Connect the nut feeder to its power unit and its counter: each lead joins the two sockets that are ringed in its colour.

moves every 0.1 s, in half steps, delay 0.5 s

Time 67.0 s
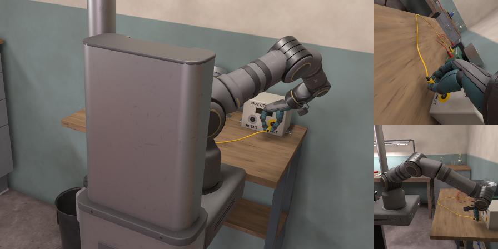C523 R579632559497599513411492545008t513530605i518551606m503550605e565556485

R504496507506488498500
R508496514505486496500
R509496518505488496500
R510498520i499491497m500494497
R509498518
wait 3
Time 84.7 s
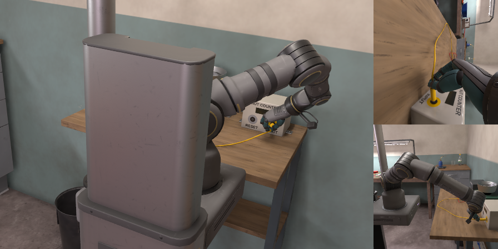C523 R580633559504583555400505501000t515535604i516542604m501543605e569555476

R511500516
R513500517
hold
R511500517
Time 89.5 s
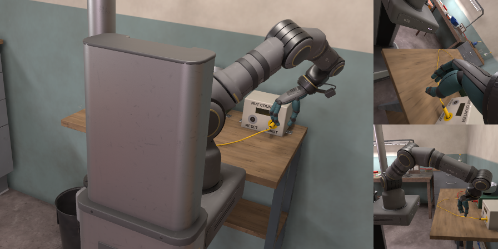C523 R583616535500600501400500501023t513521605i517557605m503557605e562546480

hold
hold
hold
hold
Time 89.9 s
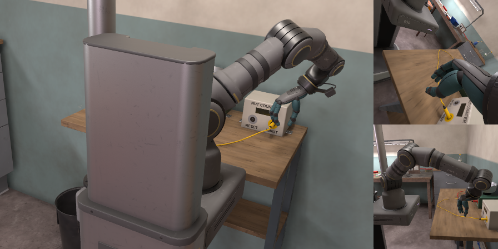C523 R583616534500600500400500501023t513521605i517557605m503557605e562546480

hold
hold
hold
hold
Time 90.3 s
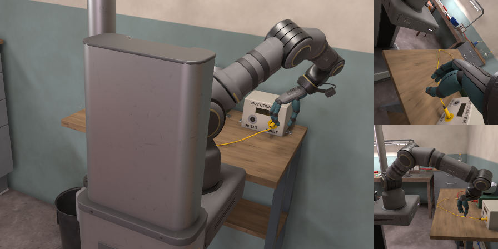C523 R583616534500600500400500501023t513521605i517557605m503557605e562546480

done
